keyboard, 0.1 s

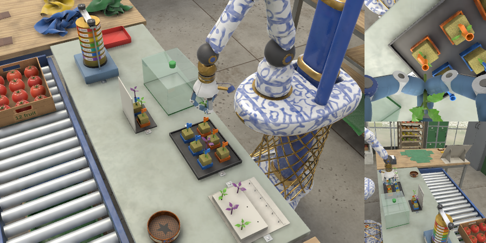R 86 976 1063, 0 100 0, -66 0 -75, 0, tips 0 -9 133, 8 4 133, -5 3 133. Base. Camera 1105, 0 70 72, 100 0 0

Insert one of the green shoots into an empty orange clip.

> f5
